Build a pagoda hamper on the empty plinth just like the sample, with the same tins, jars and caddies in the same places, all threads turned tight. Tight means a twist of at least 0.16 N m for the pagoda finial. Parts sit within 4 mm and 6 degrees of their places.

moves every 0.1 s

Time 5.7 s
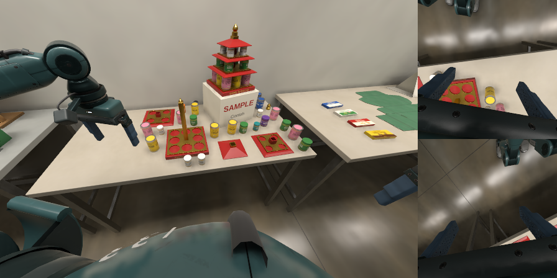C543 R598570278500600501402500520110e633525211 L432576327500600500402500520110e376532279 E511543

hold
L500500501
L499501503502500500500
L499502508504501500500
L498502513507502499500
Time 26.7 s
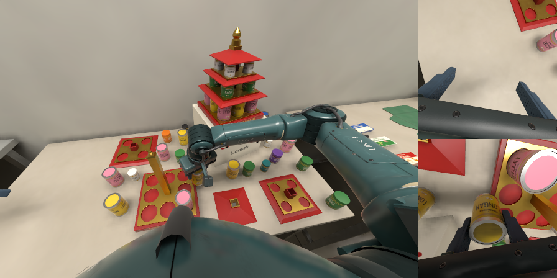C544 R487617322489598517417500445052e568557321 L338603302517587547594500466110e367543214 E490544

R467501483500490501500
R478508488500492501500
R487512492500495500500
R494512496
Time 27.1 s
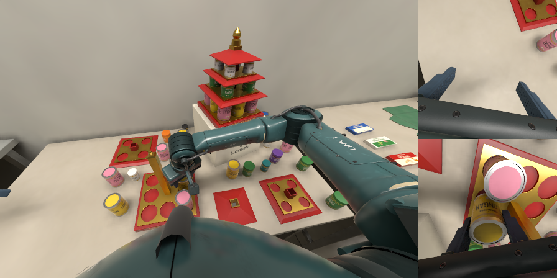C544 R477619317486598516424500436052e558559321 L338603302517587547594500466110e367543214 E490544

R498510499500499500500
R500506500
hold
hold
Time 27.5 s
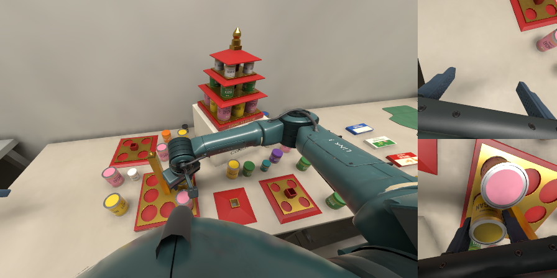C544 R476622317486598515424500435052e557560321 L338603302517587547594500466110e367543214 E490544

hold
R500500500
R500501500
R500502500
R500503500
R500505500
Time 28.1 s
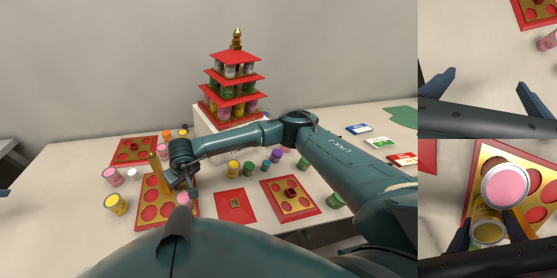C544 R476623317486598516424500435052e557561321 L338603302517587547594500466110e367543214 E490544

R500506500
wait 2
R500500500
hold
R500501500500500500511
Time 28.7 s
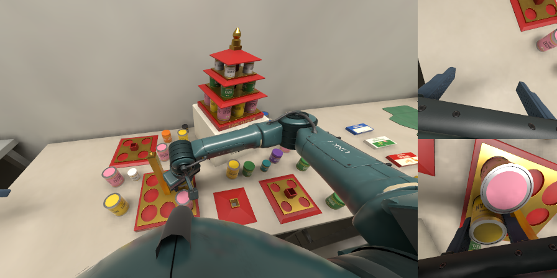C544 R476625317486598516424500435052e557561321 L338603302517587547594500466110e367543214 E490544

hold
hold
hold
R500498500
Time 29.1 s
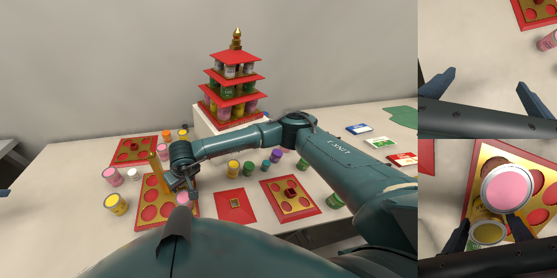C544 R476625317486598516424500435063e557561321 L338603302517587547594500466110e367543214 E490544

R500489500
R500479500
R500475500
R502475500
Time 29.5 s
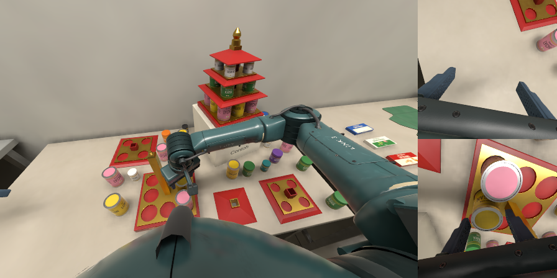C544 R476617317486598516424500435063e557558321 L338603302517587547594500466110e367543214 E490544

R509480504
R518484508500500500509
R532489513
R542492518
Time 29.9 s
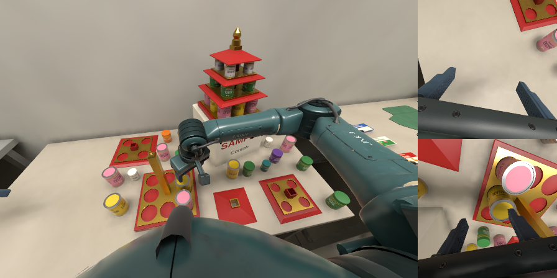C544 R486610321486598516424500435072e566553322 L338603302517587547594500466110e367543214 E490544

R549496521
R551499521
R550501521500500500500
R550503521
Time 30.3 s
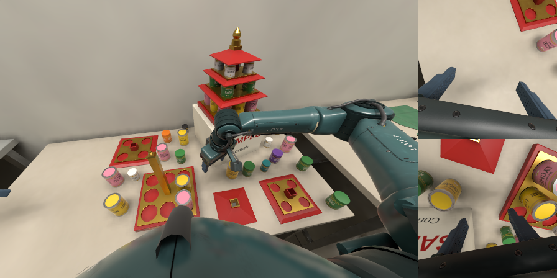C544 R507610330486598516424500435072e587551316 L338603302517587547594500466110e367543214 E490544

R548506520
R544509518
R534513514
R524515510
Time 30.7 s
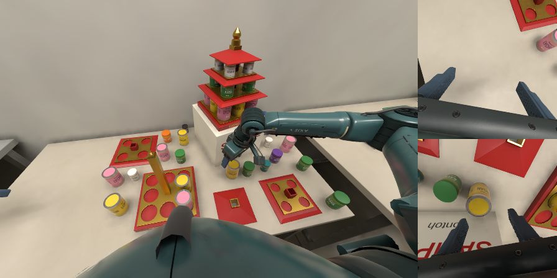C544 R524614337486598516424500435072e602551307 L338603302517587547594500466110e367543214 E490544

R513514506
R505511502
R501506501
hold
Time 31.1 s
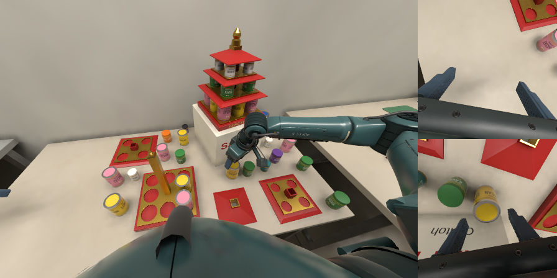C544 R526618338486598516424500435072e604553306 L338603302517587547594500466110e367543214 E490544

hold
hold
R499507500
R499515500501500501500
R500521500
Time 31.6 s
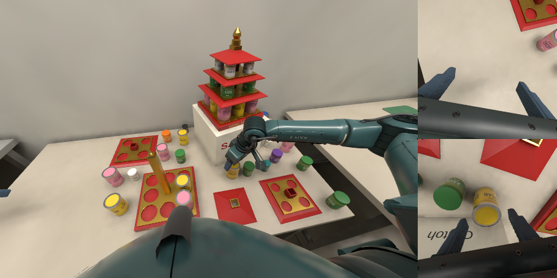C544 R526622338486598517424500435072e604554306 L338603302517587547594500466110e367543214 E490544

R500522500
R500520500
R500515500500500500469
R500509500
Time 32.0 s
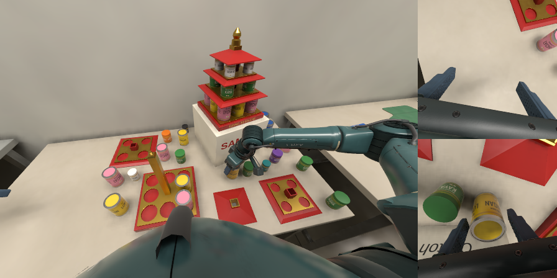C544 R526630338486598517424500435065e603557305 L338603302517587547594500466110e367543214 E490544

R499504500
hold
R500501500
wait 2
R500491499
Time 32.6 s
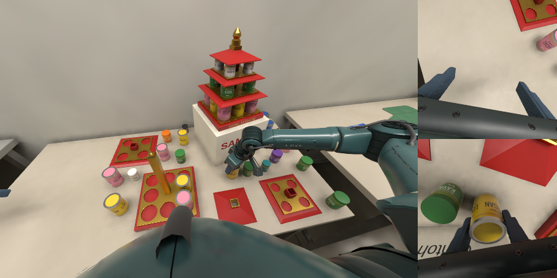C544 R526630338486598517424500435052e603558306 L338603302517587547594500466110e367543214 E490544

R499479499500499500500
R493466496500497500500
R486459491500495500500
R476459485500493500500
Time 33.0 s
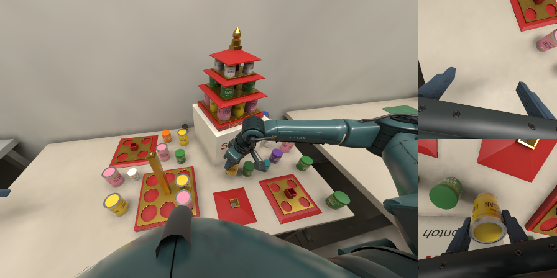C544 R523618336485598516427500432052e603553306 L338603302517587547594500466110e367543214 E490544

R468463480500492500500
R462471476500491500500
R459476475500491500500
R457482473500491500500
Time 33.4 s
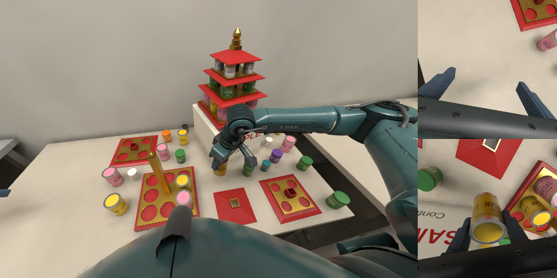C544 R508605326483598514436500423052e592550314 L338603302517587547594500466110e367543214 E490544

R456485473500491500500
R455489471500491500500
R455491471500491501500
R455494471500491501500
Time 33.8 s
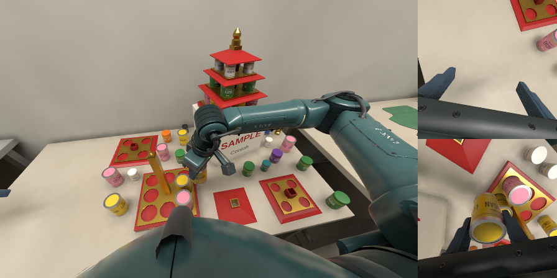C544 R489600315482598512446500416052e573548321 L338603302517587547594500466110e367543214 E490544

R455496472500491501500
R457500473500491500500
R460502474500491500500
R467505478500491500500
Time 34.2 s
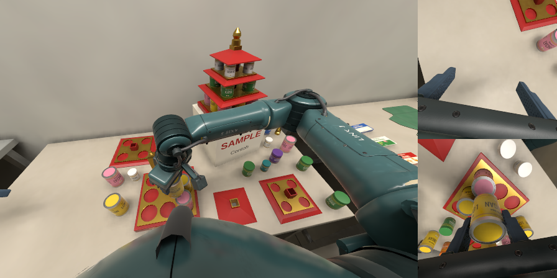C544 R471600303480598509458500409052e553549323 L338603302517587547594500466110e367543214 E490544

R474507483500492501500
R483512489500494501500
R491517495
R497526499500498500500
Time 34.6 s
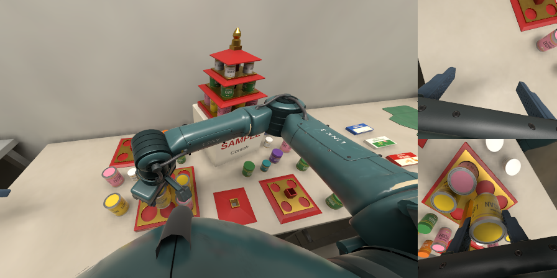C544 R463605298479597508466500406052e544551322 L338603302517587547594500466110e367543214 E490544

R500534500
R501534500
R501528500
R500520500
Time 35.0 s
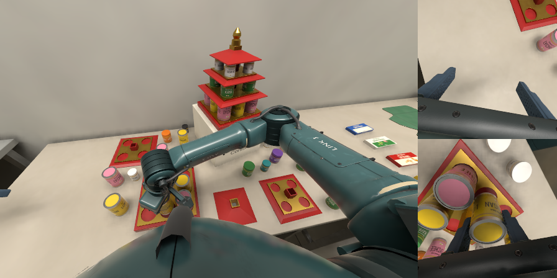C544 R463619298479597507467500406052e544558320 L338603302517587547594500466110e367543214 E490544

R500512500
R500506500
R500501500
hold
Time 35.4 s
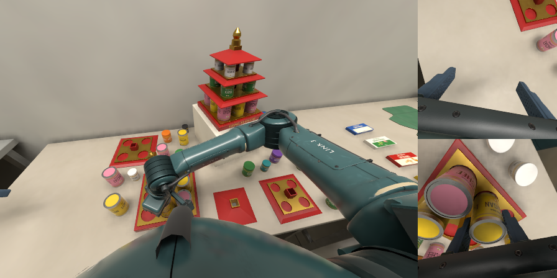C544 R463622298479597507467500406052e544560320 L338603302517587547594500466110e367543214 E490544

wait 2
R501500500
R501501500
R500503500
R500504500
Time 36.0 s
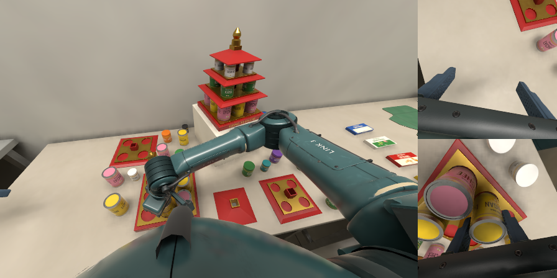C544 R463623298479597507467500406052e544560320 L338603302517587547594500466110e367543214 E490544

R500505500
R500505500
hold
hold
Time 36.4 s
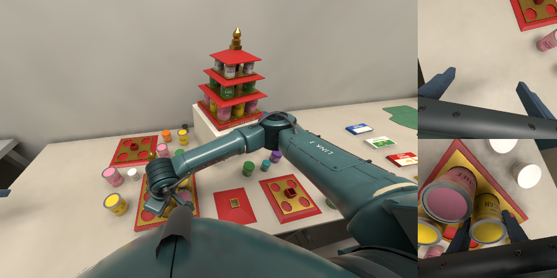C544 R463625298479597507467500406052e544561320 L338603302517587547594500466110e367543214 E490544

R500501499500500500511 L503496501500503500500
R500499499 L508491503500507500462
R500490500 L519490508499512501500
R500478501500501500500 L529493511498515501500
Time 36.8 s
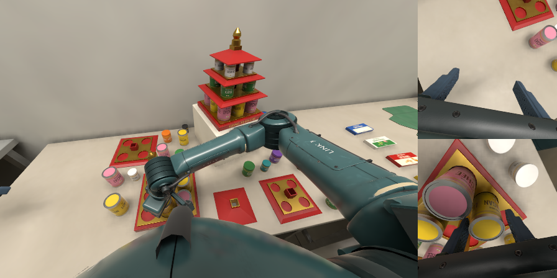C544 R463622298479597507467500406063e544560320 L343600304522587544589500454093e367542215 E490544

R502472501500505499500 L538497515498517501500
R503472501499510499500 L542501516498518501500
R507479502499515498500 L545503518499519501500
R511487504499519498500 L546505518499518501500
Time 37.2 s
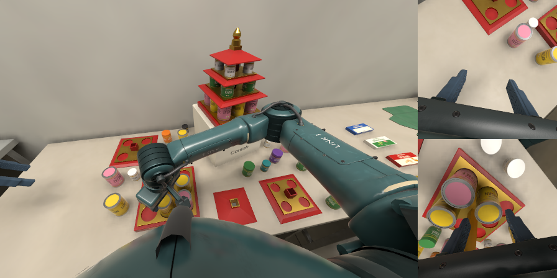C544 R465612298482598510452500413063e544555321 L361600311531588535574501433072e366542221 E490544

R515491504499521498500 L548507519499518501500
R517492504498522498500 L548508519499518501500
R518493505498522498500 L547510518499519501500
R519493505498521498500e506499500 L546512518499519502500e503497533
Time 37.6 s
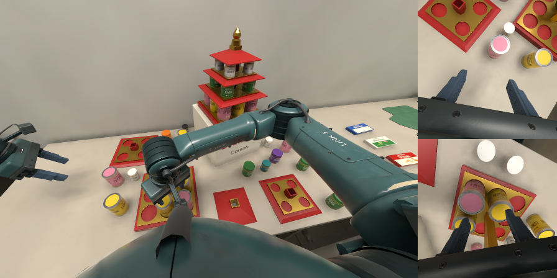C544 R472608300488599512426499432063e548553322 L381604319537590524553500415072e366542231 E490544

R521494505498521498500e513500501 L545514518499518502500
R522494505498521498500e516501501 L543514517499517502500
R522494505498521499500 L538516514499517501500
R522496505497521499500 L531517512499516501500
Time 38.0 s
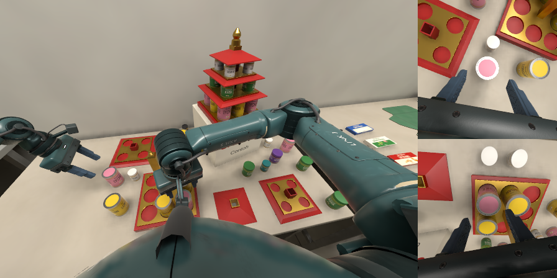C544 R481606302494599511409499458063e554554322 L398611326540591512530500405072e368541246 E490544

R522496505497522499500 L522515509500513501500
R522495505497521499500 L514514505500510501500
R523495505498521499500 L506512502500506501500
R523496505497521499500 L502510501
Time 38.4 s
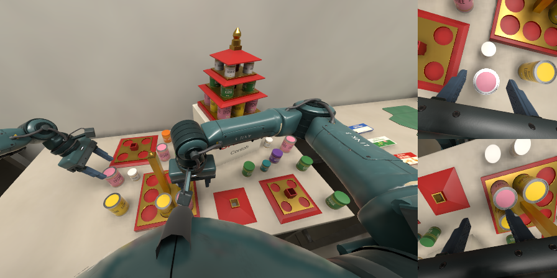C544 R491604304498600508401499488063e563554322 L404616328540592507518500402072e371542254 E490544

R523496505497521499500 L500505500
R524496505497522500500
R523497505498522500500
R523497505497521500500
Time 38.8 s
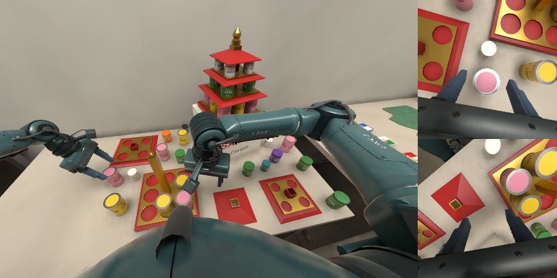C544 R500603307500600504402499520063e573554320 L404617328540592507518500402072e371543254 E490544

R523497505497521500500
R523497505498521501500
R523497504498521501500 L500500500
R523498505497521501500
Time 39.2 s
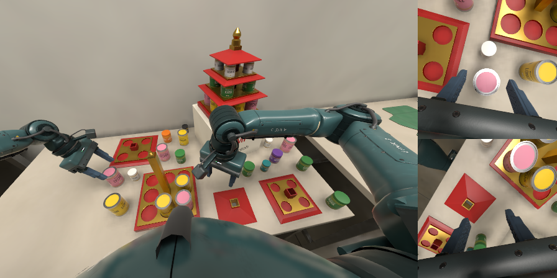C544 R510601309499600501413499549063e584554317 L404617328540592507518500402072e371543254 E490544

R523498506497521501500
R522498505498521501500
R522498505498521502500
R522498505498521502500
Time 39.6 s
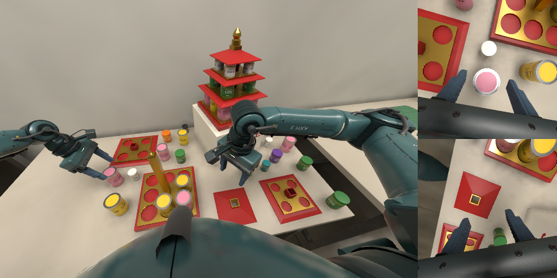C544 R520600311496600497432499573063e595554312 L404617328540592507518500402072e371543254 E490544

R522499505498521502500
R521499506499522502500
R521500506499522502500
R520500505499521502500
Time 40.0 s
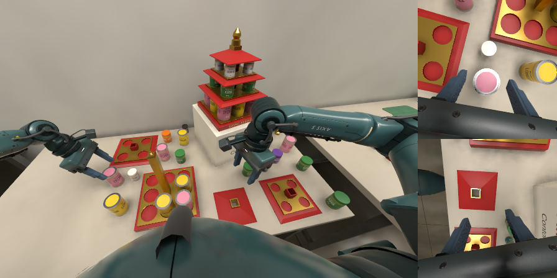C544 R529600313492600497459499591063e606553304 L404617328540592507518500402072e371543254 E490544

R520500505499521502500
R520501505499521503500
R519502505499521503500
R518502506500521502500
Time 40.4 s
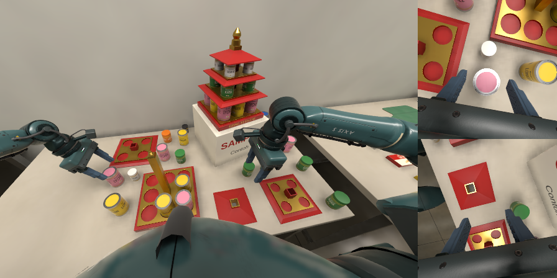C544 R537601316488599499488499599063e615552295 L404617328540592507518500402072e371543254 E490544

R517502505500521502500
R516503505500521503500
R513504504500520503500
R511505504500518502500
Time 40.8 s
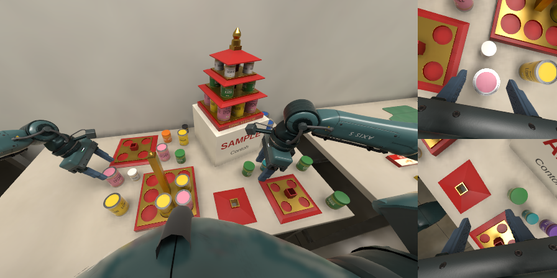C544 R543602318484599503518500598063e621551287 L404617328540592507518500402072e371543254 E490544

R507505503500515501500
R504505502501512501500
R502504501501508501500
R501503500500505501500
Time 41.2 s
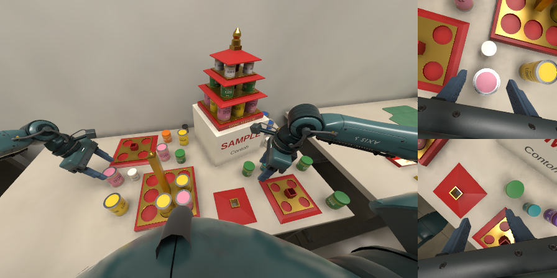C544 R545604318483598506533500594063e623551284 L404617328540592507518500402072e371543254 E490544

hold
hold
hold
L500507500
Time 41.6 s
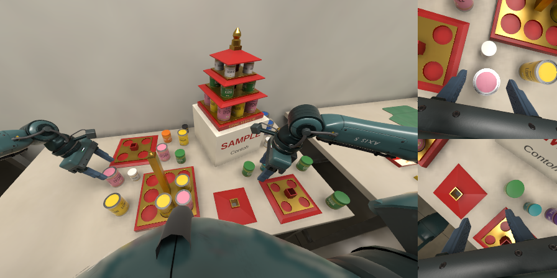C544 R545604318483598506535500594063e623551284 L404617328540592507518500402072e371543254 E490544

L500515500
L500522499
L500524499
L500520500501501500500
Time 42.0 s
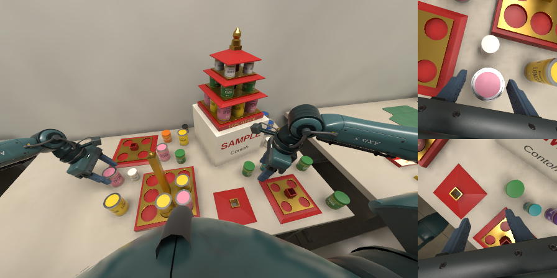C544 R545604318483598506534500594063e623551284 L404626327540592507518500402072e372546256 E490544

L500515500501501500469
L500509500500500500500
L500505500
hold
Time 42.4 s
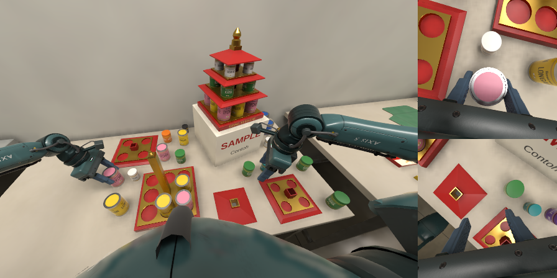C544 R545604318483598506534500594063e623551284 L404630328540591507517500402052e372548257 E490544

hold
hold
L500490500
L501478499500501500500
L507462496500502500500
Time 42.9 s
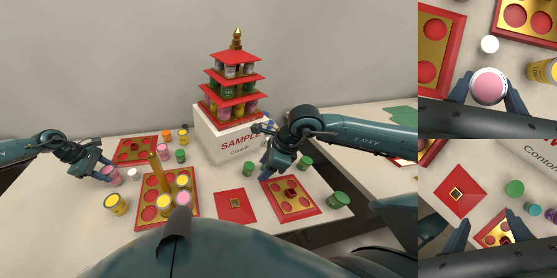C544 R545604318483598506534500594063e623551284 L404624327540592507516500401052e372546255 E490544

L514455490500503500500
L523455483500504500500
L531462477500505499500
L538472472500506499500
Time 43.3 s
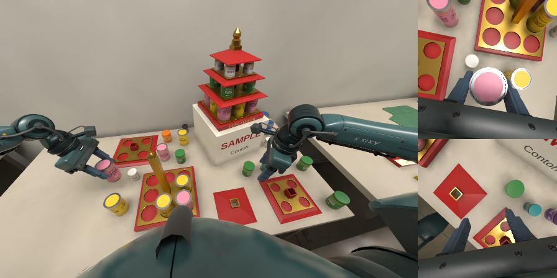C544 R545604318483598506534500594063e623551284 L415607319540591505511501401052e369541249 E490544

L542480468500506500500
L545488466499506500500e499493494
L545496467499506499500
L545505467500507499500
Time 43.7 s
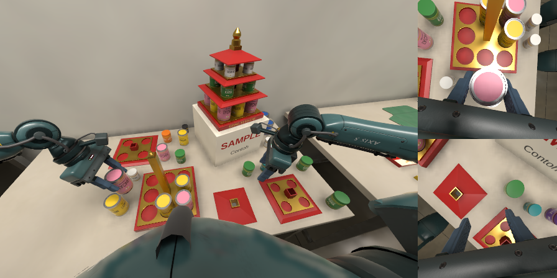C544 R545604318483598506534500594063e623551284 L433603306540591501502501400052e368538246 E490544

L544513468500507500500
L538522471499506500500
L531530477499505500500
L519532485500504499500
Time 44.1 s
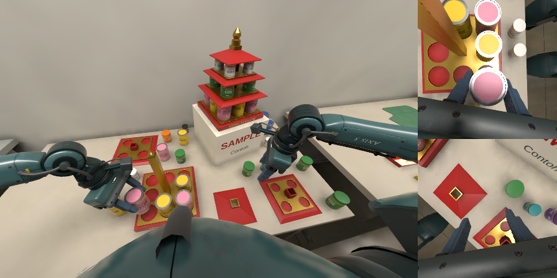C544 R545604318483598506534500594063e623551284 L448613295540592497493500400052e370541251 E490544

L509529493
L503522498500501500500
L500515499e502501506
Re500497501 L499507500e502499502
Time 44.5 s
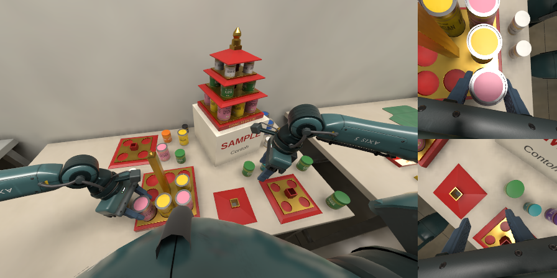C544 R545604318483598506534500594063e623550284 L450621293540591497492500400052e371544254 E490544

hold
hold
hold
L501499500
L501500500501500500500
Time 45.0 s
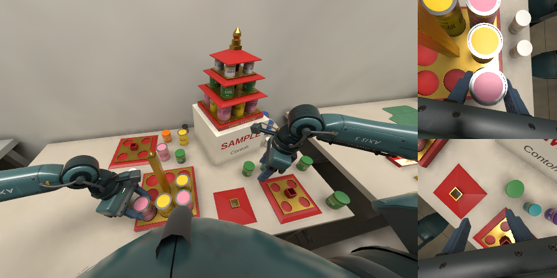C544 R545604318483598506534500594063e623550284 L450622294540591497492500400052e371544254 E490544

hold
L500501500
L500502500
L500504500
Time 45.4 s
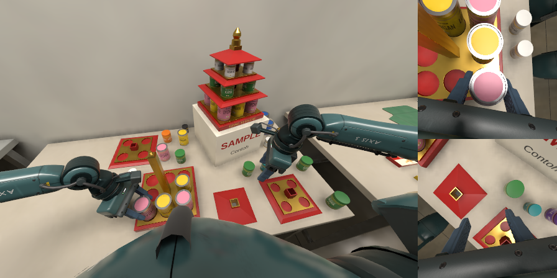C544 R545604318483598506534500594063e623550284 L450622294540591497492501400052e371545254 E490544

L500504500
L500503500
L500502500
hold
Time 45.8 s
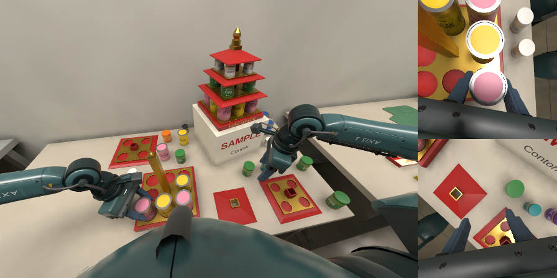C544 R545604318483598506534500594063e623550284 L450624294540591497492501400052e371545255 E490544

hold
L501501500500500500511
hold
hold
